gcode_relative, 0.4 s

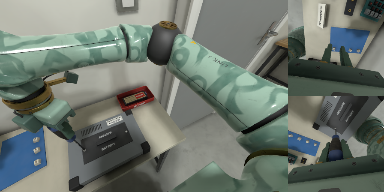R 398 96 201, -3 4 -100, -70 -72 -1, 29. L 444 364 169, 1 -2 -100, 100 0 1, 24. Base. Camera 167 -36 503, 61 -31 -73, -45 -89 0

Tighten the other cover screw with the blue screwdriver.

T1 G91 G1 X-0.4 Y-1.9 Z-0.3 A-0.2 B0.0 C51.1 S0.5
